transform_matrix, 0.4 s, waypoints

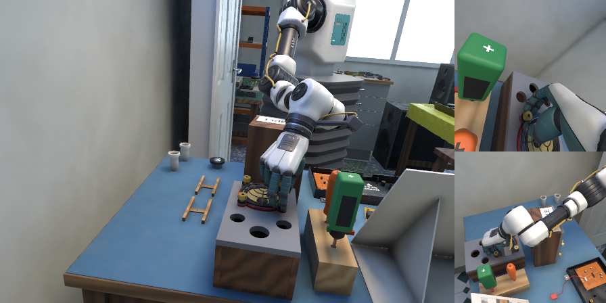R 487 -628 135, -1 0 -100, 37 -93 0, 16, tips 9 31 123, 24 63 125, 6 62 124, -9 41 57, -22 41 52. Base. Camera 878 -1057 456, -76 54 -36, 55 83 7
matrix: 0.927 0.375 -0.007 0.487 0.375 -0.927 -0.002 -0.628 -0.008 -0.001 -1.000 0.135; gripper: 0.016; thumb: 0.009 0.031 0.123; index: 0.024 0.063 0.125; middle: 0.006 0.062 0.124; ring: -0.009 0.041 0.057; little: -0.022 0.041 0.052
base: 0.000 0.000 0.000

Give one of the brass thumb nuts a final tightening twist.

matrix: 0.601 0.799 0.000 0.486 0.799 -0.601 0.004 -0.628 0.003 -0.002 -1.000 0.137; gripper: 0.018; thumb: 0.014 0.030 0.124; middle: 0.006 0.063 0.125; ring: -0.010 0.040 0.064; little: -0.021 0.040 0.058
